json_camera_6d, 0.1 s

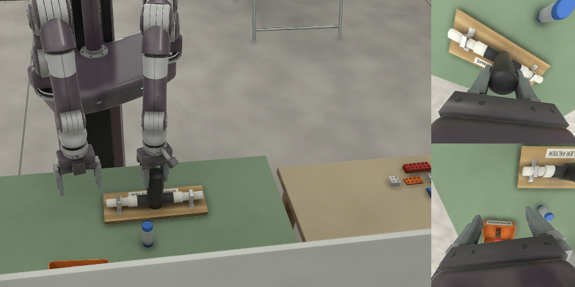R -377 119 1630, -4 79 61, 93 -19 31, 92. L -183 108 1772, -6 76 64, -88 27 -40, 51. Base. Camera 1353, 6 -76 -64
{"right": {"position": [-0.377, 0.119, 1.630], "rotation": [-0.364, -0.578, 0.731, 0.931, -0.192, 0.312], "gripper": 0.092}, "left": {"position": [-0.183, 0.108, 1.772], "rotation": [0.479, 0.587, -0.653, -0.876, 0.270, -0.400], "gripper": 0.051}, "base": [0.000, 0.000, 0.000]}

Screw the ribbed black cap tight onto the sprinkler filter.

{"right": {"position": [-0.378, 0.119, 1.630], "rotation": [-0.364, -0.578, 0.731, 0.931, -0.193, 0.311], "gripper": 0.092}, "left": {"position": [-0.184, 0.108, 1.772], "rotation": [0.236, 0.639, -0.732, -0.970, 0.116, -0.212], "gripper": 0.041}, "base": [0.000, 0.000, 0.000]}
